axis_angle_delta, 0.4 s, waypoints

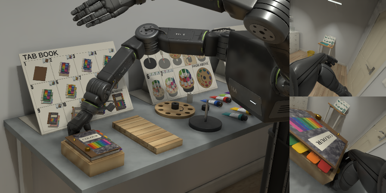R 610 -196 2, -5 10 -99, 92 40 0, 15, tips 14 20 90, 15 59 92, 5 36 62, -8 33 55, -18 33 50. L 627 47 490, 66 -54 -53, -63 -77 0, 81, tips 13 10 103, 18 -89 104, 3 -90 105, -11 -90 102, -24 -88 86. Base. Camera 791 1031 643, -29 -89 -35, -95 30 4

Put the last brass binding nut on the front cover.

right position: 0.0 0.0 -0.3; rotation: 0.11 -0.91 -0.41 0.1; gripper: 1.1; thumb: 0.1 0.3 0.0; index: 0.0 -0.4 -0.1; middle: 0.0 0.0 0.0; ring: 0.0 0.0 -0.1; little: 0.0 0.0 0.0
left position: 0.0 0.0 0.0; rotation: -0.60 -0.80 -0.03 0.1
